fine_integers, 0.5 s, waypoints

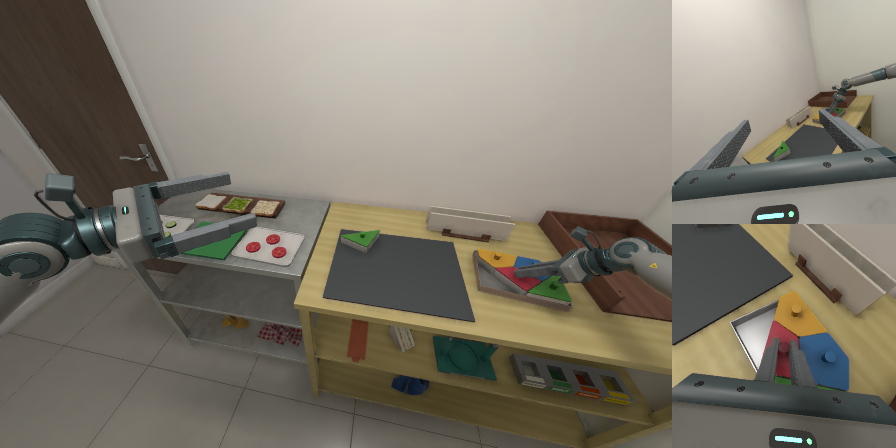R 710 -545 65, 49 37 -79, 60 -80 0, 19. L 505 218 431, 63 -77 -7, -77 -62 -13, 128. Camera 141 6 668, 79 6 -61, 8 -100 0
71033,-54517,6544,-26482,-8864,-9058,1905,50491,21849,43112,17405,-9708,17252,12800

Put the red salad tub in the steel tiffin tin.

71051,-54498,6369,-26484,-8869,-9056,4605,50462,21936,43110,17410,-9686,17266,12800
